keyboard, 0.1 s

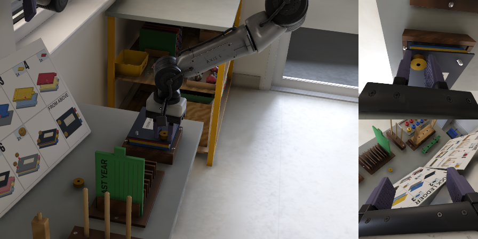R -354 377 1076, 28 57 -77, -73 -40 -55, 94. L 10 712 1124, 0 100 0, -96 0 28, 27. Base. Camera 794, 4 51 86, 100 -7 0

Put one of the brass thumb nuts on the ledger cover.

L> e2 z10
